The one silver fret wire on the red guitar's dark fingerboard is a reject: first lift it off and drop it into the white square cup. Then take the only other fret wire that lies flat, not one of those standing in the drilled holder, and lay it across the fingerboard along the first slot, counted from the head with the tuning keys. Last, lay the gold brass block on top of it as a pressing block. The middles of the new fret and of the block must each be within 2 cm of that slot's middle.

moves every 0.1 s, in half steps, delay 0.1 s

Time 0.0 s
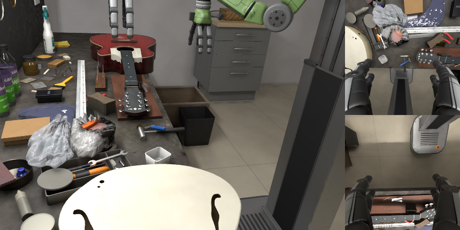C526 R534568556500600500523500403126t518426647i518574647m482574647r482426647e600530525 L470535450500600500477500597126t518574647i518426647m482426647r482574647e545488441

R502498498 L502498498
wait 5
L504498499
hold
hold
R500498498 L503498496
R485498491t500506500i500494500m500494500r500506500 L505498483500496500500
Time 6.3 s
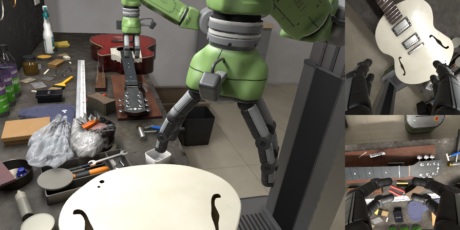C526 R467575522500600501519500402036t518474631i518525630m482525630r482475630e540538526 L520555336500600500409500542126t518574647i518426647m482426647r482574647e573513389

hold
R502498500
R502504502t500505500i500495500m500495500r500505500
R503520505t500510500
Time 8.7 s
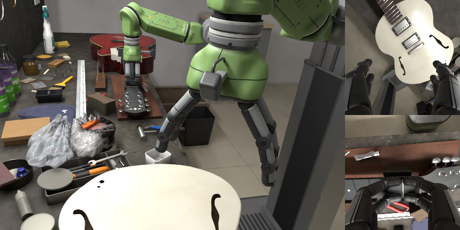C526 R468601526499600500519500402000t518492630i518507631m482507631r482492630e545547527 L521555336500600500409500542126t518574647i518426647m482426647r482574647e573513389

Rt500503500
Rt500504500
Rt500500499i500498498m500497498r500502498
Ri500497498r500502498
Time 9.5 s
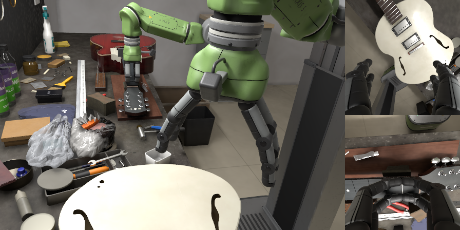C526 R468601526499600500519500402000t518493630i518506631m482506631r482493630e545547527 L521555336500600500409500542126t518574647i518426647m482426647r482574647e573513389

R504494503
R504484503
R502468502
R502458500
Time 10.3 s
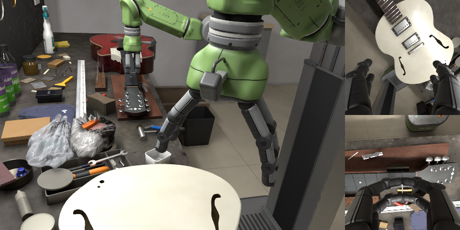C526 R468591526499600500519500402000t518493630i518505631m482506631r482493631e544545527 L521555336500600500409500542126t518574647i518426647m482426647r482574647e573513389

hold
R502498500
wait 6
Rt500501499r500503498
hold
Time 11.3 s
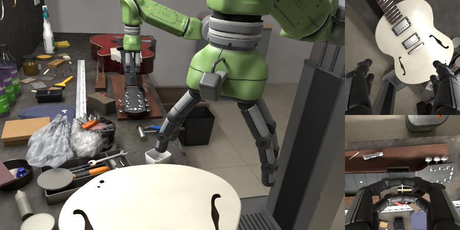C526 R468591526500600500519500402000t518493630i518505631m482506631r482493631e544545527 L521555336500600500409500542126t518574647i518426647m482426647r482574647e573513389

Ri500497498
hold
R503498496
R508498481500502500500m500497498
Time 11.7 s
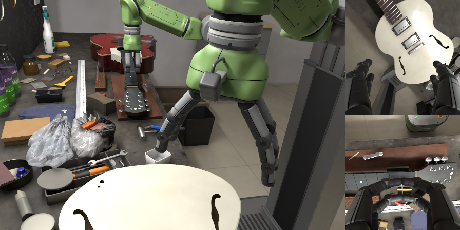C526 R468591526500600500519500402000t518492630i518505631m482506631r482493631e544545527 L521555336500600500409500542126t518574647i518426647m482426647r482574647e573513389

R516498458500504500500
R523498433500504500500
R528498416498504502500
R532496402498506502500
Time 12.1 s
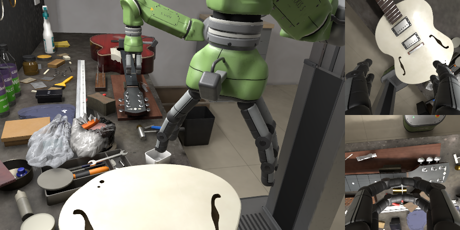C526 R471591515500600500517500401000t518492630i518505631m482506631r482493631e547546523 L521555336500600500409500542126t518574647i518426647m482426647r482574647e573513389

R534496394498506500500
R534498392498506500500
R534500392498506502500
R534502394498506502500
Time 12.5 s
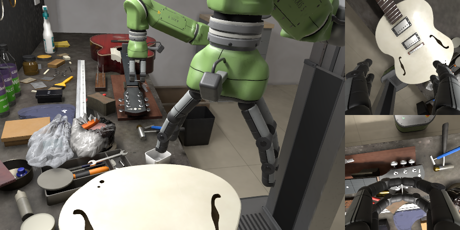C526 R477591494499600499513499401000t518492630i518505631m482506631r482493631e550548514 L521555336500600500409500542126t518574647i518426647m482426647r482574647e573513389

R534502394498506500500
R534502394498506500500
R534502392498506502500t500501499
R534506392496506501500
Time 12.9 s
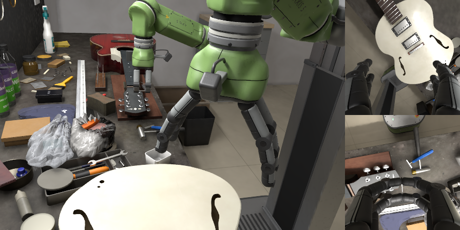C526 R484591471498600499509499400000t518492630i518505631m482506631r482493631e552547506 L521555336500600500409500542126t518574647i518426647m482426647r482574647e573513389

R534506394496508501500
R534506394
R534508394498506500500i500498499
R533510396498506500500
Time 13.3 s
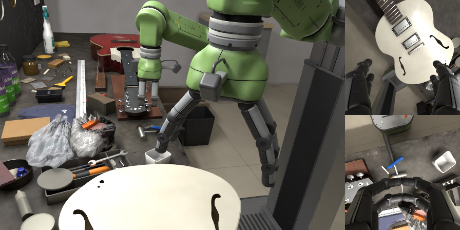C526 R490593449498600498504498400000t518492630i518505630m482506631r482493631e552544495 L521555336500600500409500542126t518574647i518426647m482426647r482574647e573513389

R531510400496506501500
R529508412496506501500
R523506429
R517504452498502502500
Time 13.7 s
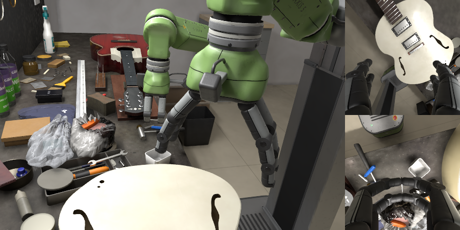C526 R496595429498600497499497400000t518492630i518505631m482506631r482493631e552539485 L521555336500600500409500542126t518574647i518426647m482426647r482574647e573513389

R512502470498502502500
R507500483
R504498491
Rr500502498
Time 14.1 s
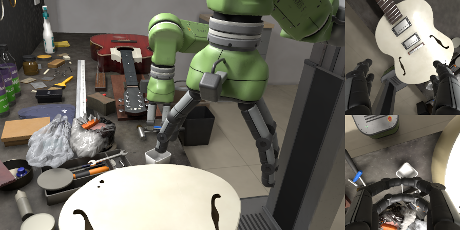C526 R498596422497600496498496400000t518492630i518505631m482506631r482493631e552537482 L521555336500600500409500542126t518574647i518426647m482426647r482574647e573513389

hold
hold
Rr500503499
hold
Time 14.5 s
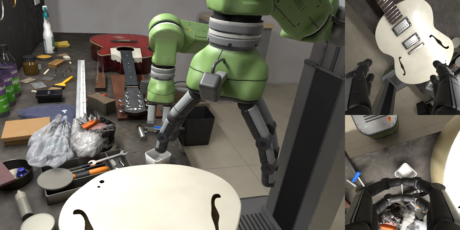C526 R498596422497600496499496400000t518492630i518505631m482506631r482493630e552537482 L521555336500600500409500542126t518574647i518426647m482426647r482574647e573513389

R501498504
hold
hold
hold
R505514497
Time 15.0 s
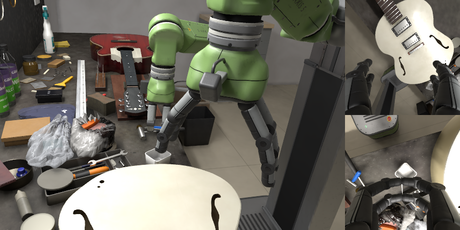C526 R498596422497600496499496400000t518492630i518505631m482506631r482493630e552537482 L521555336500600500409500542126t518574647i518426647m482426647r482574647e573513389

R506534491
R508552487
R506556487
R506552491
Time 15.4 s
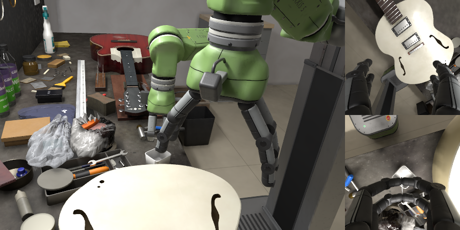C526 R499605420497600497498496400000t518492630i518505631m482506631r482493630e552535480 L521555336500600500409500542126t518574647i518426647m482426647r482574647e573513389

R505538497
R504520503
R502506502
Rm500498499
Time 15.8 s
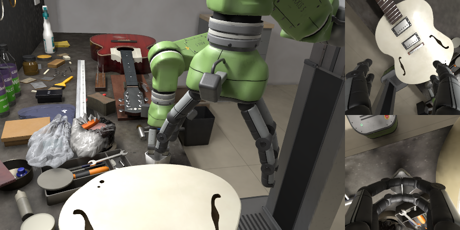C526 R499611419497600496499496400000t518492630i518505631m482506631r482493630e551534479 L521555336500600500409500542126t518574647i518426647m482426647r482574647e573513389

hold
hold
hold
Rr500502499
Rt500498500i500502499m500502499r500498499
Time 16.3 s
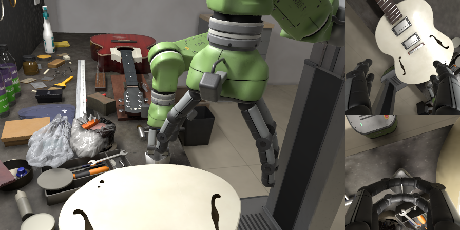C526 R499611419497600496499496400000t518492630i518505631m482506631r482493630e551534479 L521555336500600500409500542126t518574647i518426647m482426647r482574647e573513389

Rt500492501i500509500m500509500r500492500
Rt500488502i500514500m500514500r500487500
Rt500491501
hold
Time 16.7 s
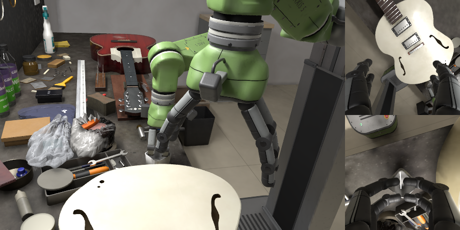C526 R499611419497600496499496400015t518483631i518514630m482515631r482485630e551534479 L521555336500600500409500542126t518574647i518426647m482426647r482574647e573513389

Rt500499499r500498500
Rm500501500
hold
Rm500499500
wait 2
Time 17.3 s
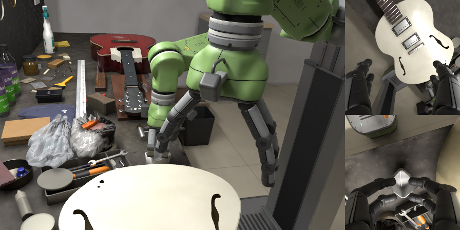C526 R499611419497600496499496400023t518481630i518519631m482519631r482480630e551534479 L521555336500600500409500542126t518574647i518426647m482426647r482574647e573513389

R501484514i500499500
R499468526500502500500t500502499i500497499m500497499r500503499
R497448540t500502500i500498500m500498500r500502500
R494434552500502500500i500498499m500498499
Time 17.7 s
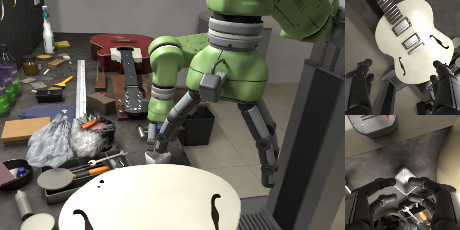C526 R499606423497600496498496400020t518482630i518518630m482517630r482482630e553539483 L521555336500600500409500542126t518574647i518426647m482426647r482574647e573513389

R490434573t500501500i500498499m500498499r500502499
R488442589502504498500t500499500i500499500m500499500r500501500
R487462603502504498500t500501499i500498499m500498499r500502499
R486478609502504498500t500501500i500500501m500500501r500501501
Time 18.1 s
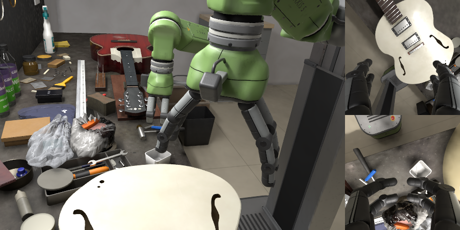C526 R496594439497600496496496400018t518482630i518516630m482516630r482483630e555545493 L521555336500600500409500542126t518574647i518426647m482426647r482574647e573513389

R485492613502504498500i500498500m500498500r500502500
R483496613502506498500t500501500m500498500
R485498613502506498500t500500501i500500501m500500501r500500501
R485496613502504498500
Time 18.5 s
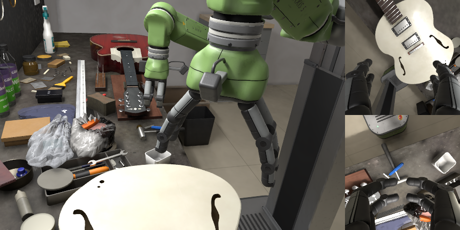C526 R493593462497600496492496400015t518484630i518515630m482514630r482485630e558550505 L521555336500600500409500542126t518574647i518426647m482426647r482574647e573513389

R485496615502504498500
R483496615502504498500m500501500
R485498613502504498500
R485498613502504498500
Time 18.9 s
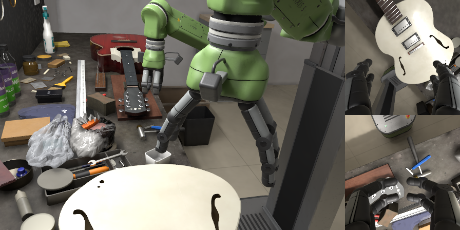C526 R490592484498600497489496401016t518483631i518516631m482516631r482484631e560552515 L521555336500600500409500542126t518574647i518426647m482426647r482574647e573513389

R485498613502506498500
R483496613
R485498611502504500500
R485498611504504501500
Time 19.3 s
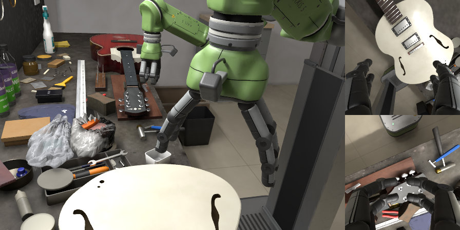C526 R487592507499600497486497401016t518483631i518516631m482516631r482484631e560553522 L521555336500600500409500542126t518574647i518426647m482426647r482574647e573513389

R485500611504506499500
R485500613502506498500
R485504613
R485506611502504500500
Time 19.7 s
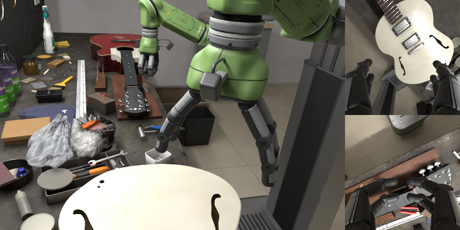C526 R483592530499600498483498402016t518483631i518516631m482516631r482484631e558552529 L521555336500600500409500542126t518574647i518426647m482426647r482574647e573513389

R485508611502506500500
R485508611502506500500
R485510611502504500500
R486510607502504500500
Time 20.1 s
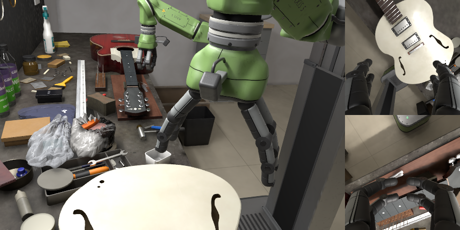C526 R480594552500600499479499402016t518483631i518516631m482516631r482484631e554550537 L521555336500600500409500542126t518574647i518426647m482426647r482574647e573513389

R488508595502504500500
R491506580502504500500
R495506558
R497502540
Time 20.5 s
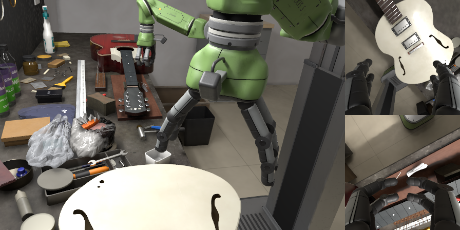C526 R478596569500600499477499403016t518483631i518516631m482516631r482484631e549547544 L521555336500600500409500542126t518574647i518426647m482426647r482574647e573513389

R498502522
R499500514
R501498506502502500500
hold
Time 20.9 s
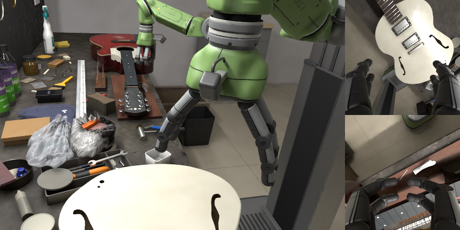C526 R477597573500600500476500403016t518483631i518516631m482516631r482484631e548546546 L521555336500600500409500542126t518574647i518426647m482426647r482574647e573513389

hold
hold
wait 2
R502500498
R503500496
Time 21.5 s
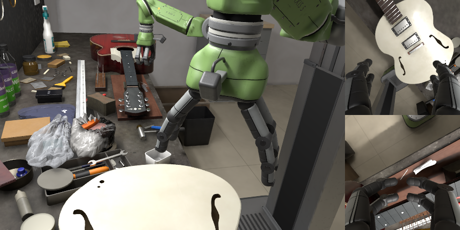C526 R477597573500600500476500403016t518483631i518516631m482516631r482484631e549546545 L521555336500600500409500542126t518574647i518426647m482426647r482574647e573513389

hold
hold
hold
R504512501
R506528499
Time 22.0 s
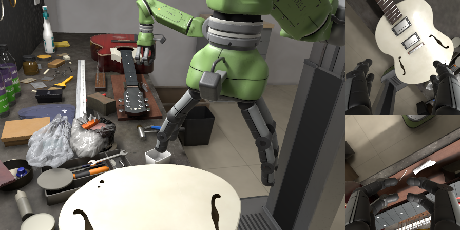C526 R477597572500600500476500403016t518483631i518516631m482516631r482484631e549546545 L521555336500600500409500542126t518574647i518426647m482426647r482574647e573513389

R511548498
R511558498500498500500
R513566496
R511564496
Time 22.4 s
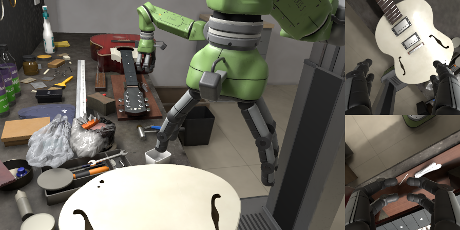C526 R479607572500600500477500403016t518483631i518516631m482516631r482484631e551549544 L521555336500600500409500542126t518574647i518426647m482426647r482574647e573513389

R509554498
R504540499
R502528500
R502520500
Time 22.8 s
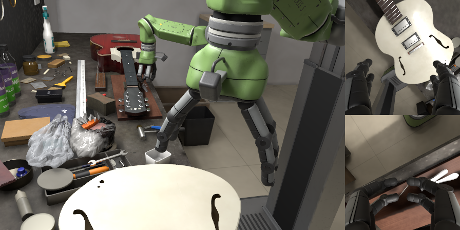C526 R480618571500600500477500403016t518483631i518516631m482516631r482484631e552550544 L521555336500600500409500542126t518574647i518426647m482426647r482574647e573513389

hold
hold
hold
Rt500506500i500495500m500495500r500505500
hold
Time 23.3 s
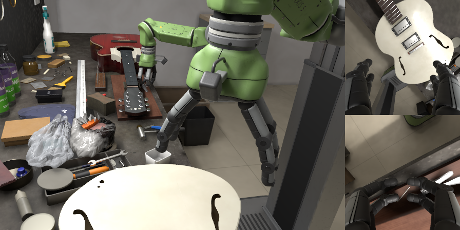C526 R480620571500600500477500403016t518484631i518516631m482516631r482484631e552550544 L521555336500600500409500542126t518574647i518426647m482426647r482574647e573513389

Ri500495500m500495500r500505500
Rt500504500i500495500m500495500r500505500
Rt500503500i500495500m500495500r500505500
Rt500504499i500495499m500495500r500505500
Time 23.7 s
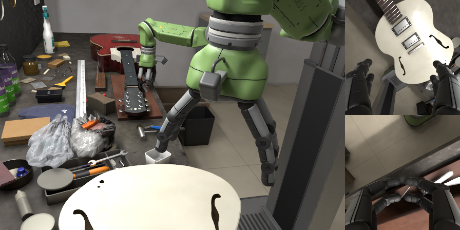C526 R480620571500600500477500403004t518490631i518510631m482510630r482490630e552550544 L521555336500600500409500542126t518574647i518426647m482426647r482574647e573513389

Rt500504499i500495499m500495500r500505500
Rt500502500i500499500m500499500r500501500
Rt500500499i500498499m500498499r500502499
Rt500501499i500497499m500497499r500503499
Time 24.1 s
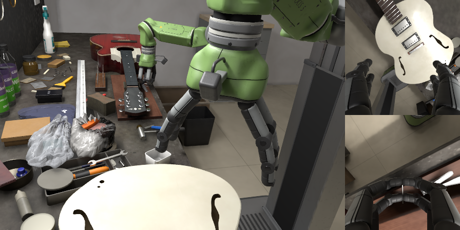C526 R480619571500600500477500403000t518493631i518507631m482507631r482493631e552550544 L521555336500600500409500542126t518574647i518426647m482426647r482574647e573513389

Rm500497499r500503499
Ri500497499
hold
hold
